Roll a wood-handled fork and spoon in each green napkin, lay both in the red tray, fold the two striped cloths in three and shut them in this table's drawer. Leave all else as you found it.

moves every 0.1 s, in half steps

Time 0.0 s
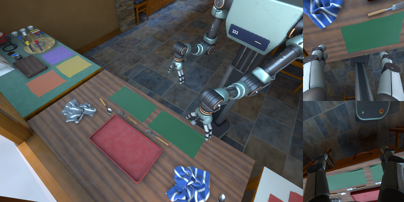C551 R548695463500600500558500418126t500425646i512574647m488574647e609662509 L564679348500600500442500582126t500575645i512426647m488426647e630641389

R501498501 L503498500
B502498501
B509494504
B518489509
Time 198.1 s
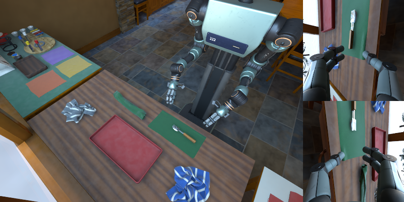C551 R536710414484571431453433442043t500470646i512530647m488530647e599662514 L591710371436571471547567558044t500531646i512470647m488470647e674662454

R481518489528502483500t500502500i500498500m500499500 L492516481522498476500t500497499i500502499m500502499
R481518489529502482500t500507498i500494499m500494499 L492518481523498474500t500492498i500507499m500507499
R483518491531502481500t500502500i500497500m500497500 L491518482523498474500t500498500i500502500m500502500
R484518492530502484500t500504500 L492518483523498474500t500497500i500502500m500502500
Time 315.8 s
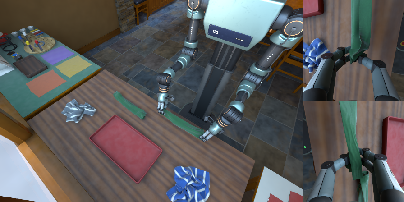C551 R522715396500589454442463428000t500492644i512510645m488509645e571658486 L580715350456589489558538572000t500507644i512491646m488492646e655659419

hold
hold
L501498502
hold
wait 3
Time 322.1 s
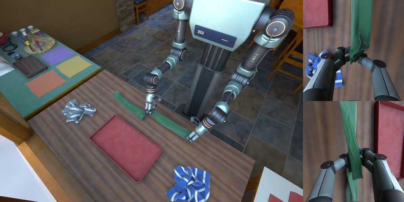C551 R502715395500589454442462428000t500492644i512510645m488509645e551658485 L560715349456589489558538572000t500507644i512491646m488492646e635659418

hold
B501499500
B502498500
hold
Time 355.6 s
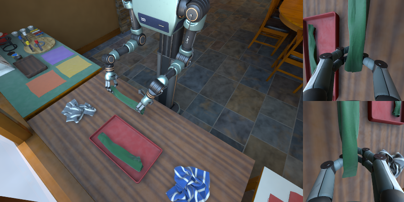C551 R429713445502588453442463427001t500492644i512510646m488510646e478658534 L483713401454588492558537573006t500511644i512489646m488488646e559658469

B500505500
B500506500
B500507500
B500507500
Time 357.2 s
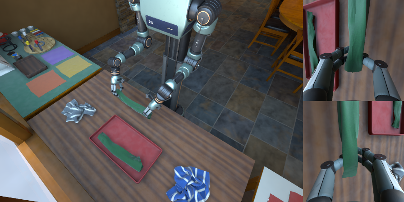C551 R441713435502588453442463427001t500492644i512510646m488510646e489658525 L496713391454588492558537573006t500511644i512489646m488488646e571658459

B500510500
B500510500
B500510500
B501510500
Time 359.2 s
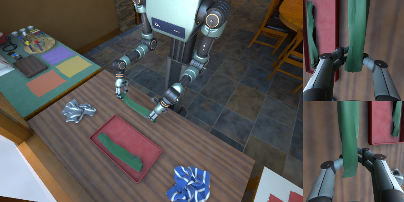C551 R450713428502588453442463427001t500492644i512510646m488510646e498658517 L504713384454588492558537573006t500511644i512489646m488488646e580658452

B500507500
B500507500
B500508500
B500509500
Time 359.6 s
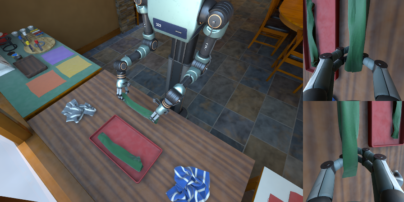C551 R452713426502588453442463427001t500492644i512510646m488510646e501658516 L507713382454588492558537573006t500511644i512489646m488488646e582658450

B500510500
B500510500
B500510500
B500510500
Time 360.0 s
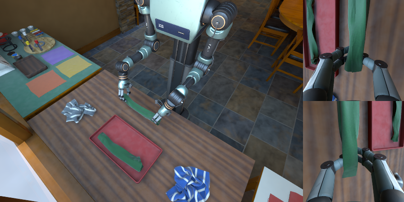C551 R456713423502588453442463427001t500492644i512510646m488510646e504658513 L510713379454588492558537573006t500511644i512489646m488488646e585658448

B500511500
B500511500
B500511500
B500511500
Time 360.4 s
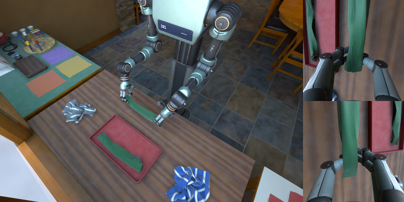C551 R459713421502588453442463427001t500492644i512510646m488510646e507658510 L514713377454588492558537573006t500511644i512489646m488488646e589658445

B500512500
B500511500
B500511500
B500510500
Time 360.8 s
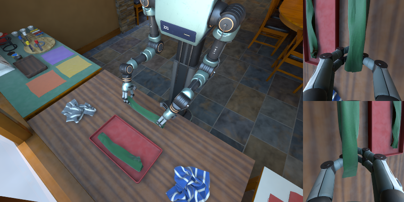C551 R463713418502588453442463427001t500492644i512510646m488510646e511658507 L517713374454588492558537573006t500511644i512489646m488488646e592658442

B500510500
B500509500
B500509500
B500508500
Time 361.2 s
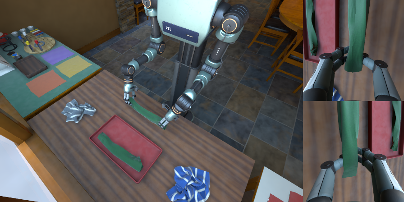C551 R465713416502588453442463427001t500492644i512510646m488510646e514658505 L520713372454588492558537573006t500511644i512489646m488488646e595658440

B500507500
B500506500
B500506500
B500505500
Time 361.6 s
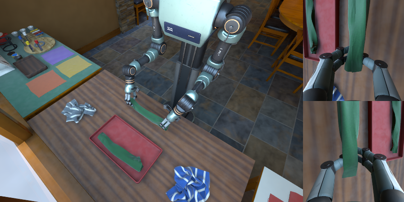C551 R468713414502588453442463427001t500492644i512510646m488510646e516658503 L522713370454588492558537573006t500511644i512489646m488488646e598658438

B500503500
B500502500
hold
B500501500
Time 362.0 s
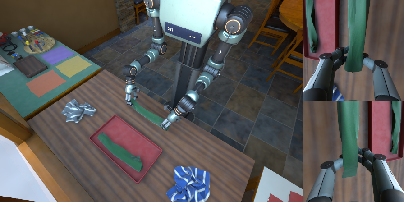C551 R468713413502588453442463427001t500492644i512510646m488510646e517658503 L523713369454588492558537573006t500511644i512489646m488488646e598658437

B500502500
B500503500
hold
hold
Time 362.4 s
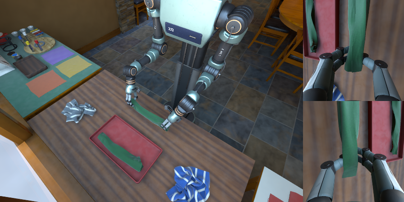C551 R469713413502588453442463427001t500492644i512510646m488510646e518658502 L524713369454588492558537573006t500511644i512489646m488488646e599658437

hold
hold
R480498478497500502500 L480498478497500502500
R459498451494500505500 L460498452494500505500
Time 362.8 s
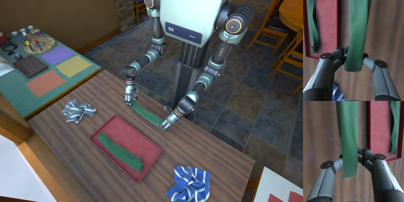C551 R467713410501588452443461428001t500492644i512510646m488510646e517658501 L521713366453588491558539572006t500511644i512489646m488488646e598658435

R448498437492500506500 L449498438492500506500
R449500441492500506500 L450498440492500506500
R454498447492500506500 L456496443491500507500
R459496454491500507500t500509496i500492497m500491497 L462496451491500507500
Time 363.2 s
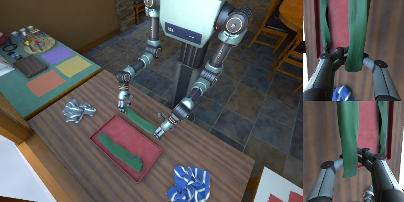C551 R456713397497585447444455430001t500492644i512510646m488510646e507658492 L511713353449585486556545570006t500511644i512489646m488488646e591658425

R463496456491500507500t500507497i500493497m500493497 L465496456491500507500
R468498459492500506500t500509496i500492497m500491497 L468496459492498506500t500492497i500506498m500507498
R468498459494500505500t500507497i500493497m500493497 L468498459494498505500m500506498
R469502461494500505500 L469502461492500503500
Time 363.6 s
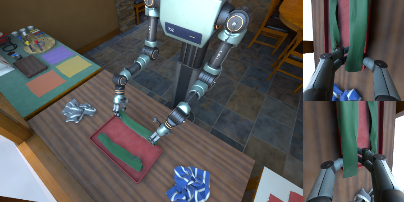C551 R449713388494582443446449433001t500492644i512509646m488510646e501657485 L503713344446582481554551568006t500511645i512489646m488488646e586657418

R469506463494502505500 L470506462492500503500
R470508465495502504500 L472508464
R471510467497500505500 L473510465495498504500
R475512469497500505500t500508497m500492497 L475512469495498504500t500490496i500507497m500508497
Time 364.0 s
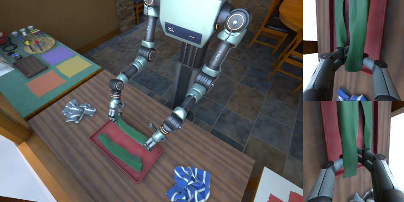C551 R442716381491580441448446434001t500492644i512509646m488510646e495655479 L497716337444580478552554566006t500511645i512489646m488488646e581654411

R479514473495500504500t500507497m500493497 L479514473495500504500t500492497i500506498m500507498
R482512476495502504500 L482512476494500502500t500491496
R485514484497502505500 L486514483492500503500t500492497
R493514491497500505500 L490514490
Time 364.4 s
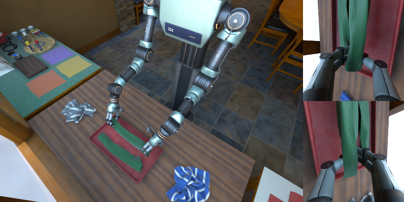C551 R438719376488578439449442436001t500492644i512509646m488510646e491652474 L493719332443578475551558563006t500511645i512489646m488488646e577652406

R496512495 L496514495
R499512498500500500500 L499510498
R499514498 L499512498t500491496i500506498
R499514498502500499500 L500514500502498499500
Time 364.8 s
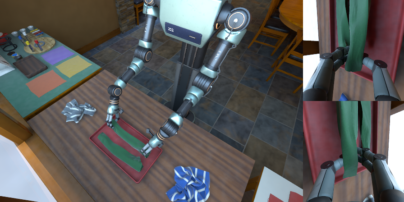C551 R438723375488578438449442436001t500492644i512509646m488510646e490651472 L492722331443578475551558563006t500511645i512489646m488488646e575651403

R500514497502500499500 L500516500
R502514499502500499500 L498514501502500499500
R503512500502500499500 L498512501502500499500
R503510500503500498500 L500510503503500498500
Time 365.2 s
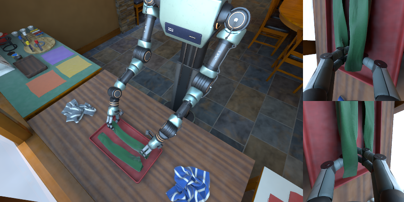C551 R438726374489579440448444436001t500492644i512509646m488510646e488650470 L492726331444579476552557564006t500511645i512489646m488488646e574649401

R504508502505500496500 L500508503506500495500
R504506502508500494500 L501504504508500494500
R505504503509500493500 L502504506509500493500
R507502505511500491500 L503504508511500491500
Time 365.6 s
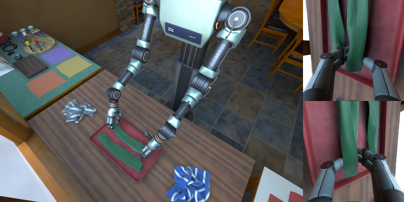C551 R439728375493583444446450432001t500492644i512509646m488510646e486648467 L492728331448583480554550567005t500511645i512489646m488488646e571647399

R508504507511500491500 L505504509511500491500
R508500507509500493500 L506500511509500493500
R506500508 L506500508
hold
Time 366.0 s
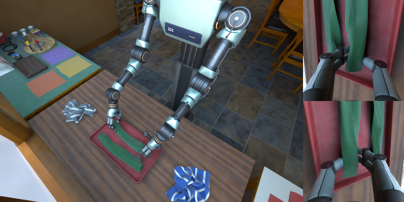C551 R440729376496586449444456430001t500492644i512509646m488510646e485647465 L493729333451586485556544570005t500511645i512489646m488489646e570646397

hold
R501496502500500500500
hold
hold
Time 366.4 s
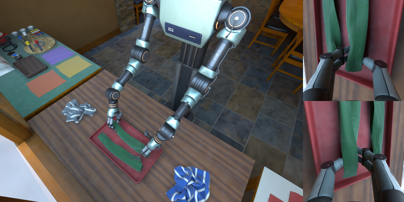C551 R440729376496586449444456430001t500492644i512509646m488510646e485647465 L493729333451586485556544570005t500511645i512489646m488489646e570646397

R501498502502500499500 L501496502502500499500
Rt500504498i500496498m500496498 L501496502503500498500t500494497i500504498m500504498
R501496502503500498500t500498500i500501500m500501499 Lt500500499i500500499m500500499
Rt500493501i500505500m500504500 L501496502503500498500t500505500i500496500m500496500
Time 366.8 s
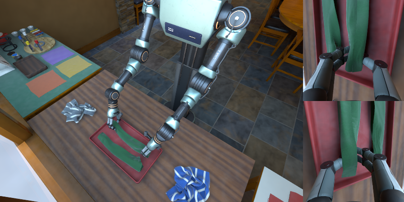C551 R440729375498587450443458429003t500490644i512510646m488510646e484646464 L493729333452587486557542571006t500512645i512488646m488488646e569645396

R501496502503500498500t500490501i500508500m500508500 L502496503t500508501i500494501m500494501
R502496503503500498500t500493501i500506501m500506501 L502496503503500498500t500508501i500494501m500494501
R501494502503500498500t500492501i500508501m500508501 L504496505503500498500t500507500i500493500m500494500
Rt500496500i500505500m500505500 L501494502503500498500t500504500i500496500m500496500
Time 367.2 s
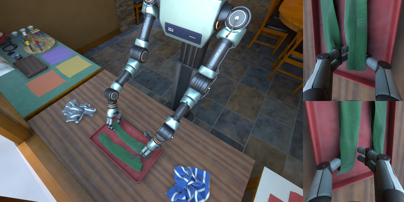C551 R440728376499588452443460428018t500482645i512517647m488517647e483645463 L493728333454588488557540572020t500520645i512482647m488482647e568644395

R501496502503500498500t500494500i500507500m500507500 Lt500505500i500494500m500494500
R502496503t500497500i500503500m500503500 L501496502503500498500
R502494503503500498500t500494500i500506500m500506500 L502496503503500498500t500506500i500494500m500494500
R504496505503500498500t500496500i500504500m500504500 L502496503503500498500t500504500i500496500
